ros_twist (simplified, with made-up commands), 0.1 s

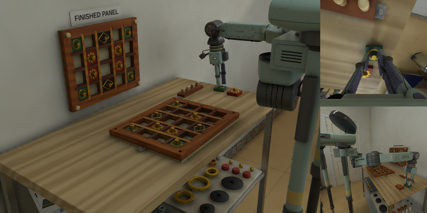R 623 -380 43, -14 -2 -99, 19 -98 0, 23. Base. Camera -95 995 548, 57 -73 -38, -79 -61 -3

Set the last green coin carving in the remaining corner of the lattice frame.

twist: {linear: {x: 0.000, y: 0.000, z: 0.000}, angular: {x: 0.00, y: 0.00, z: 0.00}}
gripper: {position: 0.000}
cmd_vel: {linear: {x: 0.000, y: 0.000}, angular: {z: 0.00}}
